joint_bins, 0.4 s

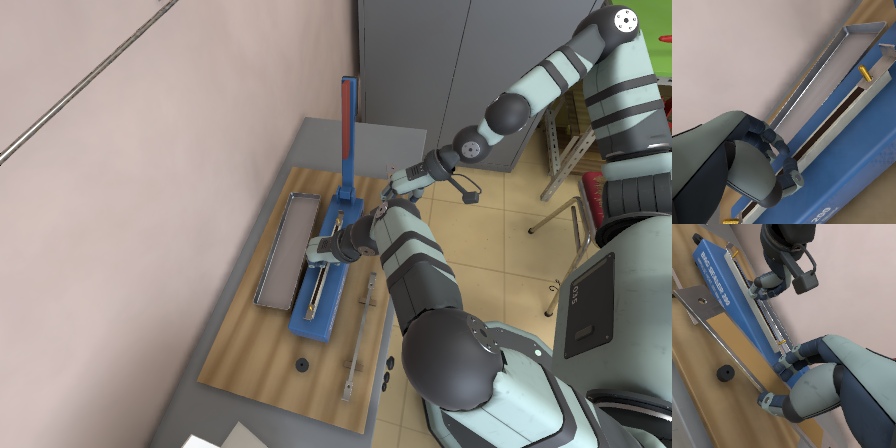R joints 142 47 51 129 41 11 -41, 478 -136 136, 18 4 -98, 86 48 18, 25, tips 14 20 104, 19 58 105, 5 57 105, -8 36 47. L joints 124 3 57 87 62 5 2, 584 35 88, 5 1 -100, -99 -16 -5, 0, tips 15 -30 90, 15 -49 92, 5 -36 62, -8 -34 56. Torso joints 609. Base. Camera 374 297 734, 30 -46 -83, -90 -42 -9

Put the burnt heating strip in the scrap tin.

128 128 128 128 128 128 128 32 128 128 128 128 128 128 128 128 128 128 128 128 126 128 127 129 126 130 129 3 128 128 128 128 128 128 128 128 128 128 128 128 128 128 128 128
